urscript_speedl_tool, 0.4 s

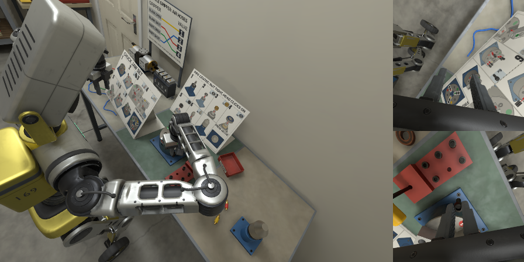R 47 683 433, 0 100 0, -93 0 -37, 13. L -324 608 687, 0 100 0, 41 0 91, 43. Base. Camera 820, 17 75 63, 98 -21 0

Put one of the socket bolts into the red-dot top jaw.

speedl(in_tool([-0.195, 0.028, -0.098, 0.00, 0.01, -0.09]), a=5) # right
rq_move(255) # right
speedl(in_tool([0.000, 0.000, 0.000, 0.00, 0.00, 0.00]), a=5) # left
rq_move(156) # left
set_base([0.000, 0.000, 0.000])
